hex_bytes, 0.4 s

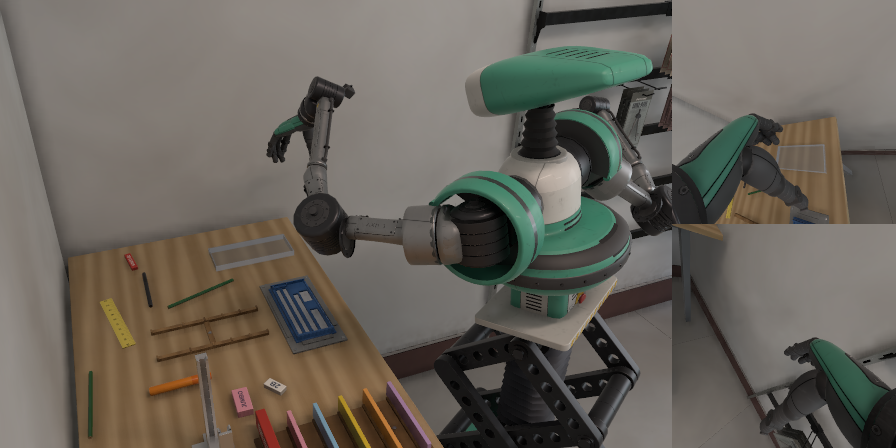R 586 747 1636, 0 100 0, -78 0 63, 96, tips 15 -12 123, 21 106 124, 4 106 125, -13 107 122, -28 104 102. L -90 631 1404, 0 100 0, 78 0 -63, 93, tips 15 12 123, 19 -106 124, 4 -86 124, -13 -94 123, -28 -99 105. Base. Camera 901, 0 50 87, 100 -1 0

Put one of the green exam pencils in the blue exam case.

8008008008008008000008008008008008008008008008008008008008008008008008008008008008004188008008007EE80080081D8C963981897457983DA41598800800800
